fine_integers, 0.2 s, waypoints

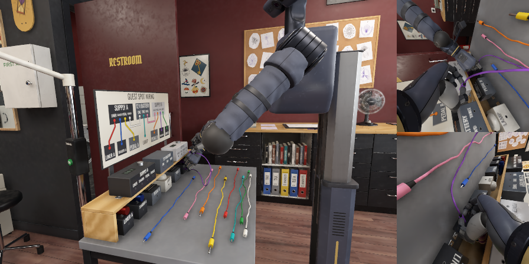R 566 -249 21, 62 -13 -77, 0 98 -17, 1, tips 20 34 107, 19 55 107, 7 45 62, -10 43 56, -22 41 51. L 492 -110 161, 73 -2 -68, 2 100 0, 1, tips 16 -34 107, 18 -56 108, 7 -44 66, -10 -42 59, -21 -41 53. Base. Camera 193 898 435, 25 -96 -16, -97 -25 -3
56570,-24915,2117,-762,24595,-2142,148,1980,3386,10727,1894,5549,10748,657,4518,6242,-988,4299,5583,-2197,4144,5083,49225,-11004,16138,237,23247,-111,116,1592,-3403,10654,1847,-5645,10850,670,-4393,6585,-961,-4197,5853,-2113,-4063,5331,0,0,0

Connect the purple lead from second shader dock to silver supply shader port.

57278,-25131,2297,-160,24545,-467,0,2037,5970,8838,2362,3447,9091,658,4480,6275,-997,4312,5568,-2167,4146,5075,49282,-11093,16100,243,23257,-104,54,1663,-3727,10526,1935,-5235,10591,669,-4397,6603,-967,-4196,5841,-2148,-4064,5265,6,-1,3
